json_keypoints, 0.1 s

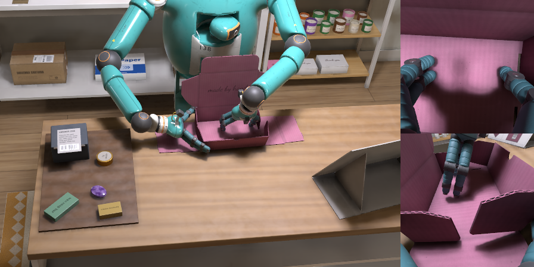R 507 -89 42, -6 97 -25, 99 3 -12, 126, tips 0 -103 125, 12 102 129, -12 90 137. L 467 37 22, -44 -7 -89, -6 100 -5, 89, tips 0 54 145, 12 -52 146, -12 -52 146. Base. Camera 1993 -357 1373, -73 12 -67, 13 99 5
{"right": {"points": [514.3, -205.2, 71.6, 434.9, -91.2, 50.5, 579.9, -87.0, 33.4], "thumb": [0.0, -103.0, 125.0], "index": [11.5, 101.7, 129.0], "middle": [-11.5, 90.2, 137.0]}, "left": {"points": [519.8, 45.8, 129.1, 463.5, 91.3, 19.0, 470.2, -16.9, 24.4], "thumb": [0.0, 53.6, 145.5], "index": [11.5, -52.0, 146.5], "middle": [-11.5, -52.1, 146.3]}, "base": [0.0, 0.0, 0.000]}

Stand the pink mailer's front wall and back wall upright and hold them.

{"right": {"points": [511.6, -205.7, 68.8, 431.9, -92.4, 45.2, 577.4, -87.0, 32.6], "thumb": [0.0, -95.0, 131.0], "index": [11.5, 95.7, 132.9], "middle": [-11.5, 90.2, 136.0]}, "left": {"points": [518.5, 47.6, 112.5, 461.7, 91.7, 2.3, 468.0, -15.8, 8.9], "thumb": [0.0, 51.2, 146.4], "index": [11.5, -52.7, 147.0], "middle": [-11.5, -54.3, 147.4]}, "base": [0.0, 0.1, 0.000]}
